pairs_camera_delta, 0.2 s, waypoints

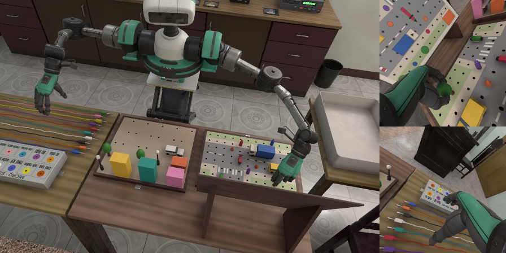R -586 -98 1095, -6 69 73, -34 67 -66, 96, tips 15 -12 123, 21 106 124, 4 106 125, -13 107 122, -28 104 102. L 376 220 1069, -7 68 73, 64 -53 56, 29, tips 15 -24 124, 24 -68 125, 6 -68 125, -10 -42 56, -22 -42 51. Base. Camera 1790, 5 -68 -73

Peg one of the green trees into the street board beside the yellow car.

R: position x=+0 y=+1 z=-1 rotation rx=+0.1 ry=+0.0 rz=+0.0 thumb thumb_x=+0 thumb_y=+0 thumb_z=+0 index index_x=+0 index_y=+0 index_z=+0 ring ring_x=+0 ring_y=+0 ring_z=+0 little little_x=+0 little_y=+0 little_z=+0 | L: position x=+0 y=+1 z=+1 rotation rx=+0.2 ry=+0.0 rz=+0.1 grip=+2 thumb thumb_x=+0 thumb_y=+1 thumb_z=+0 index index_x=+0 index_y=-2 index_z=+0 middle middle_x=+0 middle_y=-2 middle_z=+0 ring ring_x=+0 ring_y=+0 ring_z=+0 little little_x=+0 little_y=+0 little_z=+0 | base forward=+0 left=+0 turn_left=+0.0
